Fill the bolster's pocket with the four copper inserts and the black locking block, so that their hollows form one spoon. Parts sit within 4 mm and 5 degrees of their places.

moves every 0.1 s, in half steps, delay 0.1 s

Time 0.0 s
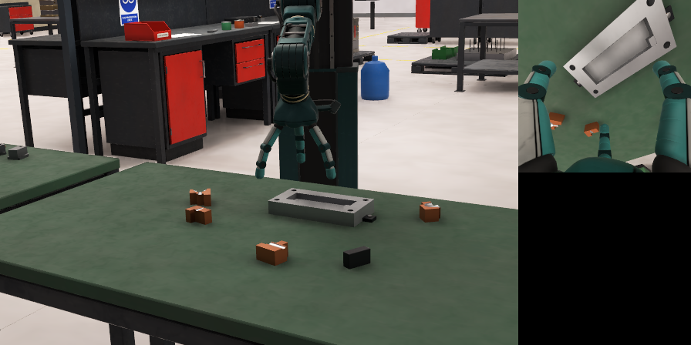C516 R514601617500600500485500401148t500416653i573542653m427542653e521518660

hold
R500494500e500494500
R500482500e500482500
R500468500e500468500
R500464500e500464500
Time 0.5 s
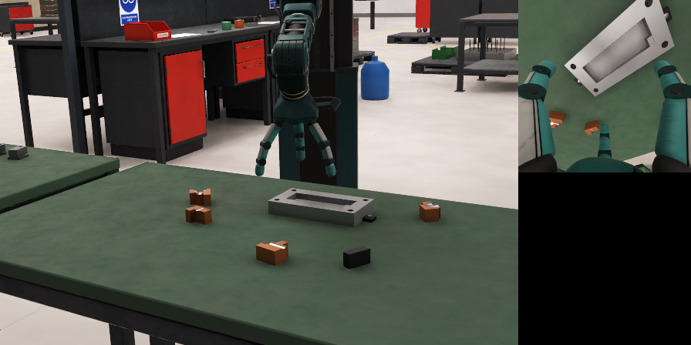C516 R514599617500600500485500401148t500416653i573542653m427542653e521517660

R501474503e500472500
Re500488500
hold
hold
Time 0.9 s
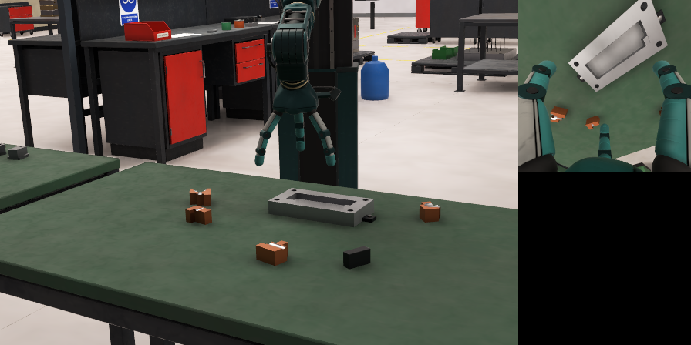C516 R514595617500600500485500401148t500416653i573542653m427542653e521511660

hold
hold
B502500501
B510500504
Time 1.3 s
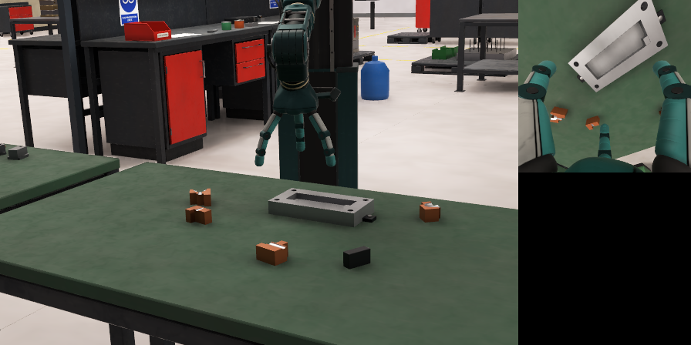C516 R514595617500600500485500401148t500416653i573542653m427542653e521512660

B523500508
B538500514
B550501518
B558501522
